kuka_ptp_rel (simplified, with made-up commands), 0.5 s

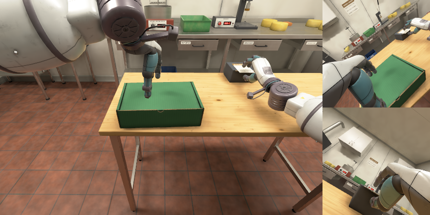R joints 91 58 -60 87 -37 -26 108, 1002 -429 80, 87 0 -50, 50 -1 87, 35, tips 21 30 153, 30 86 155, 6 86 154. L joints 132 40 -81 118 63 -83 68, 725 30 166, 6 -1 -100, -98 17 -6, 93, tips 21 -1 153, 30 -115 155, 6 -115 154. Torso joints 290. Base. Head 0 37. Camera 262 0 413, 80 0 -60, 0 -100 0

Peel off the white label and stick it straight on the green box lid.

R: GRIP(18.1)
R: SET_thumb({thumb_x 0.2, thumb_y 8.8, thumb_z -0.2})
R: SET_index({index_x 0.0, index_y -10.3, index_z 0.3})
R: SET_middle({middle_x 0.0, middle_y -8.4, middle_z 0.1})
L: GRIP(92.9)
